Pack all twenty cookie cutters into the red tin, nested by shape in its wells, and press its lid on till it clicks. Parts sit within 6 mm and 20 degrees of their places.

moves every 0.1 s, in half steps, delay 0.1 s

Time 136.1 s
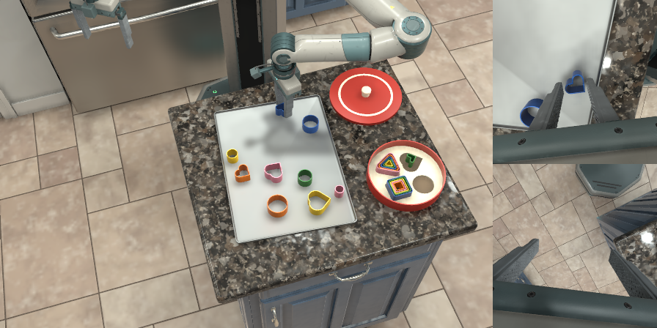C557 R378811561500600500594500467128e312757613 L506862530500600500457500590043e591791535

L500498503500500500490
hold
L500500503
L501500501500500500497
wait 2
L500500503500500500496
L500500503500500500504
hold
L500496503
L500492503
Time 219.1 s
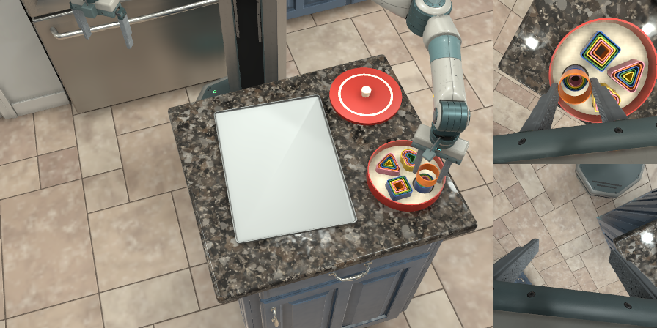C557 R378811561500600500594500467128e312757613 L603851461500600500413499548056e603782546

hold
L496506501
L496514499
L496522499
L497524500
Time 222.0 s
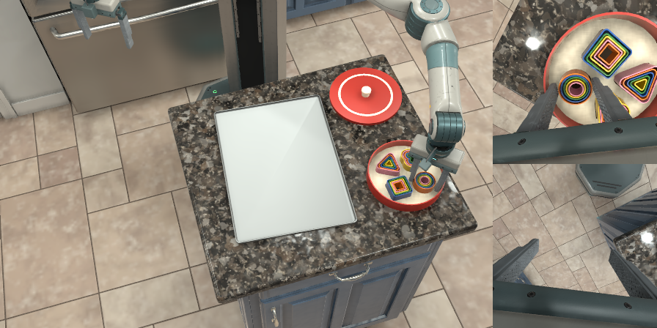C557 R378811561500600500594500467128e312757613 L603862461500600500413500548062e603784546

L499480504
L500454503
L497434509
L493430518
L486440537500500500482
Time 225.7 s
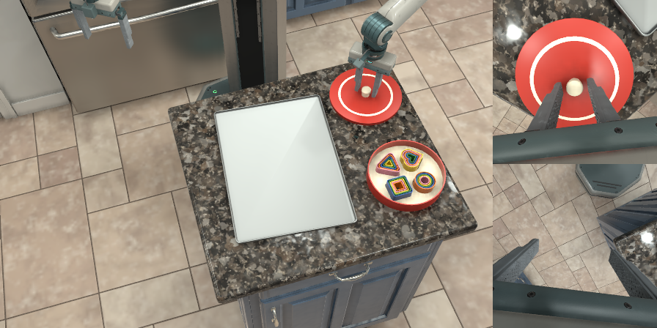C557 R378811561500600500594500467128e312757613 L571861544500600500413500548044e628767601

hold
hold
L499498501500500500483
hold
hold
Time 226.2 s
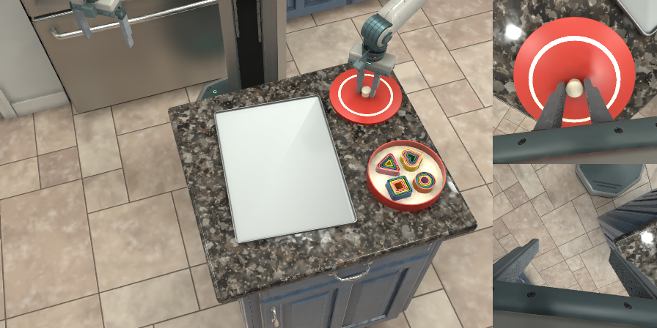C557 R378811561500600500594500467128e312757613 L571862544500600500412499548029e628767600

hold
L499498501499500499490
hold
hold
L500494503
L500488503
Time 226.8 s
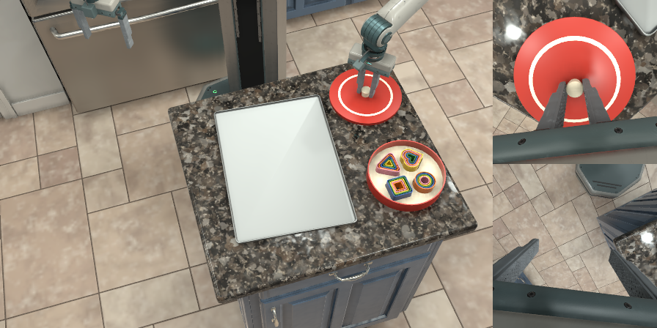C557 R378811561500600500594500467128e312757613 L571862544500600500413500549028e628767600

L500476503
L497462503
L497446503
L499436501
L503442491
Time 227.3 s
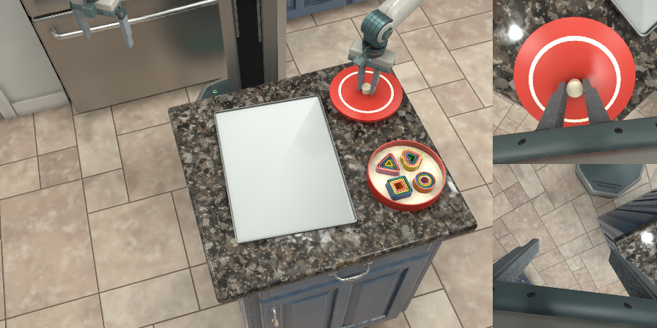C557 R378811561500600500594500467128e312757613 L571857544500600500412500548028e628766602

L507454476e498510490
L513468449
L519478423
L525486399
L530490384500500500500
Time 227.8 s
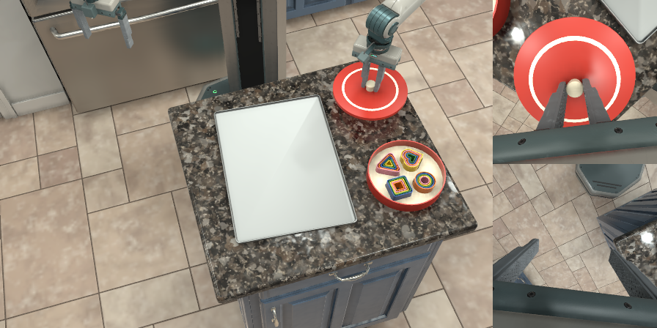C557 R378811561500600500594500467128e312757613 L573849537500600500412500548028e628767600

L531494374
L534496371
L534496371
L534496371
L534496371
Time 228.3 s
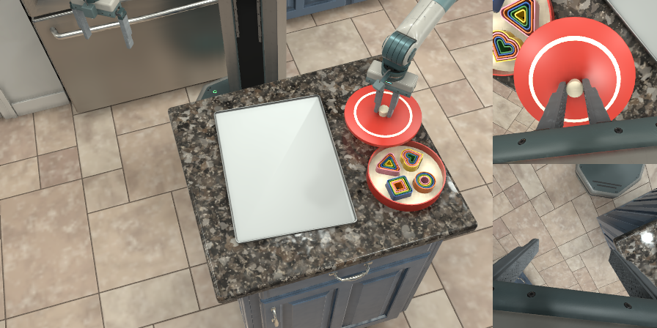C557 R378811561500600500594500467128e312757613 L579848511499600501413499548028e624772583

L532498369
L532500369
L532502372
L531506385
L526508402
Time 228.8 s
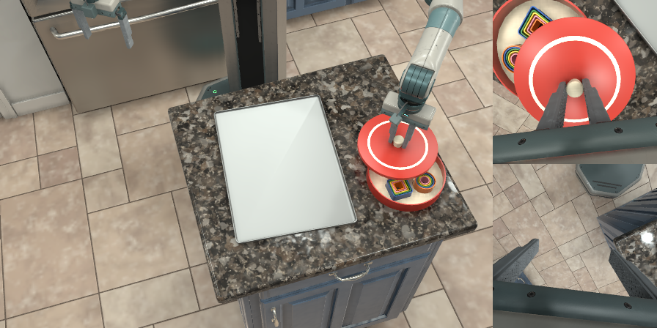C557 R378811561500600500594500467128e312757613 L586848487499600501412498548028e616778563

L519510429e461508443
L512508453e471502461
L508504474e481504476
Le490502487
hold
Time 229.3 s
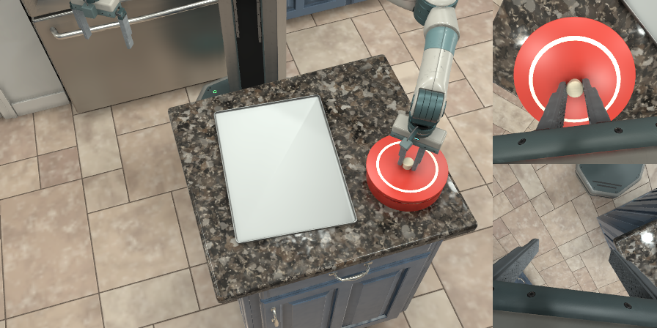C557 R378811561500600500594500467128e312757613 L590851469499600501412499548028e608780552

hold
hold
hold
L499498504
L501502504
L501508504
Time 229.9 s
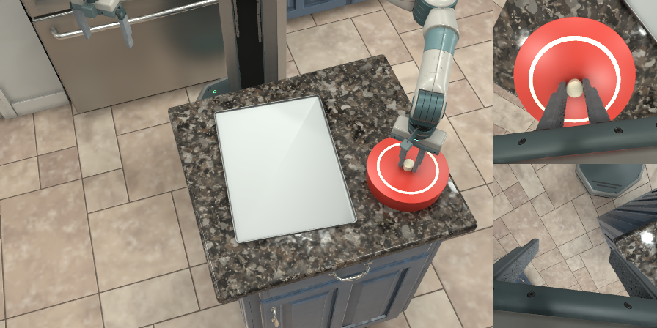C557 R378811561500600500594500467128e312757613 L590851468500600500412500548028e608780552

L501510504
L499512504
L497510503
L497510503
L499510501
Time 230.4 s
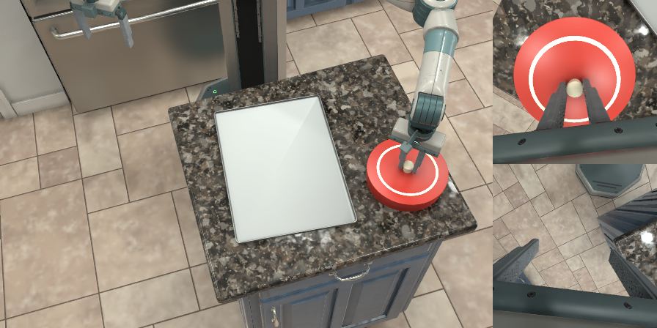C557 R378811561500600500594500467128e312757613 L591854469500600500412500548028e608781552

L500512503
L500512503
L500514503
L500516503
hold
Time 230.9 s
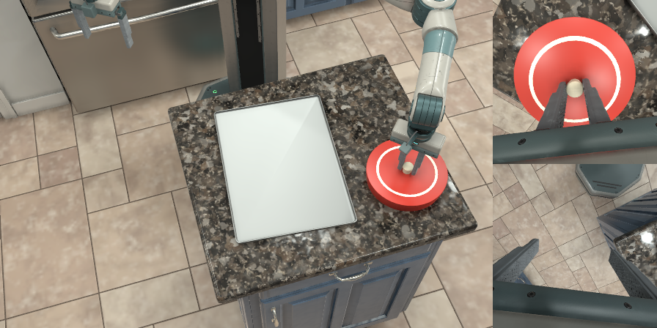C557 R378811561500600500594500467128e312757613 L591855468500600500412500548028e608781552

L500516506
hold
hold
L500508506
L500500506
L500494506
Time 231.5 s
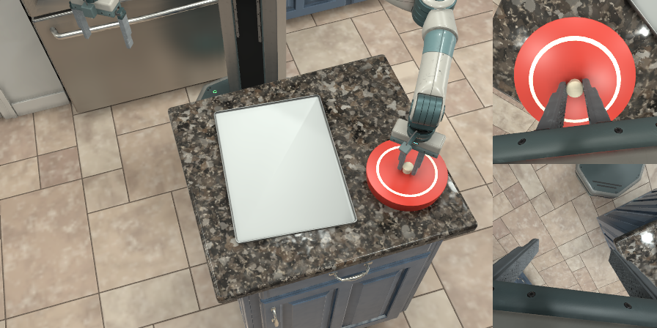C557 R378811561500600500594500467128e312757613 L591855468500600500412500548028e608781552

L500490506
hold
hold
hold
L499492504
L500494503
